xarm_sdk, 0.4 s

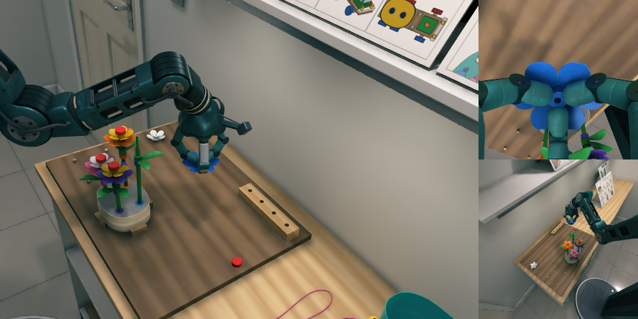R 525 -205 1036, 1 0 -100, -100 -8 -1, 12, tips 0 -15 136, 12 7 136, -13 7 136. Base. Camera 119 -850 1634, 49 62 -61, 82 -58 7
arm.set_servo_cartesian([524.7, -204.7, 1035.7, -179.7, 0.0, -85.6])
arm.set_gripper_position(70)
arm.move_thumb(0.0, -14.5, 136.2)
arm.move_index(12.1, 7.0, 136.2)
arm.move_middle(-12.6, 7.3, 136.0)
base.move(0.0, 0.0, 0.0)

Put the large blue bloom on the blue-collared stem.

arm.set_servo_cartesian([471.9, -137.0, 1087.1, -181.5, 1.1, -86.3])
arm.set_gripper_position(0)
arm.move_thumb(0.0, -7.2, 131.6)
arm.move_index(1.6, 0.5, 127.7)
arm.move_middle(-1.6, -0.7, 127.1)
